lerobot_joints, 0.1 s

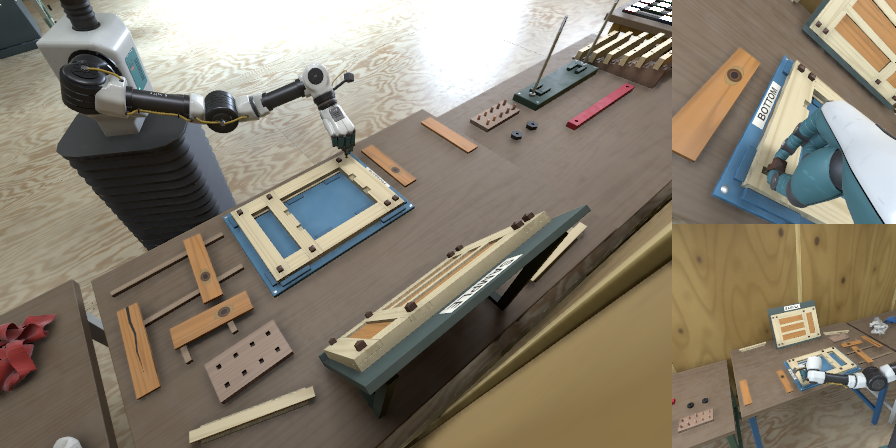R joints 65 -11 44 -43 -88 66, 699 -219 885, 2 -5 -100, 47 -88 5, 2, tips 15 34 124, 16 58 125, 7 45 63, -10 43 55, -22 42 51. Torso joints 257. Base. Camera 628 -1039 1560, 1 62 -79, 99 -10 -6
{"j1.pos": 65.0, "j2.pos": -10.8, "j3.pos": 44.3, "j4.pos": -42.9, "j5.pos": -87.6, "j6.pos": 65.9, "grip.pos": 2, "thumb_x.pos": 15.5, "thumb_y.pos": 34.1, "thumb_z.pos": 124.1, "index_x.pos": 16.3, "index_y.pos": 57.8, "index_z.pos": 125.0, "middle_x.pos": 6.8, "middle_y.pos": 44.8, "middle_z.pos": 62.7, "ring_x.pos": -10.0, "ring_y.pos": 43.2, "ring_z.pos": 55.5, "little_x.pos": -21.8, "little_y.pos": 41.5, "little_z.pos": 50.6, "t1.pos": 257.3, "forward.pos": 0.0, "left.pos": 0.0, "turn_left.pos": 0.0}

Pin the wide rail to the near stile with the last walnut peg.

{"j1.pos": 65.1, "j2.pos": -10.8, "j3.pos": 42.8, "j4.pos": -43.1, "j5.pos": -87.3, "j6.pos": 67.7, "grip.pos": 1, "thumb_x.pos": 17.1, "thumb_y.pos": 45.9, "thumb_z.pos": 120.0, "index_x.pos": 18.2, "index_y.pos": 45.6, "index_z.pos": 120.4, "middle_x.pos": 6.8, "middle_y.pos": 44.9, "middle_z.pos": 62.7, "ring_x.pos": -10.1, "ring_y.pos": 43.5, "ring_z.pos": 55.2, "little_x.pos": -21.4, "little_y.pos": 41.5, "little_z.pos": 50.6, "t1.pos": 257.3, "forward.pos": 0.0, "left.pos": 0.0, "turn_left.pos": 0.0}
